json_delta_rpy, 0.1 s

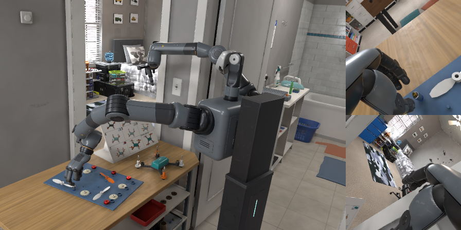R 685 -27 470, 24 -36 -90, 86 -36 37, 96, tips 17 -13 122, 29 106 123, 6 107 125, -18 107 121. L 462 557 64, 1 1 -100, 37 -93 -1, 26, tips 17 -25 124, 25 -68 125, 6 -68 124, -13 -40 67. Base. Camera -689 1024 828, 70 -64 -32, -65 -75 8

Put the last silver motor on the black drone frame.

{"left": {"position": {"x": 1.9, "y": 0.7, "z": -4.1}, "rotation": {"roll": 0.1, "pitch": -0.2, "yaw": 0.0}}}
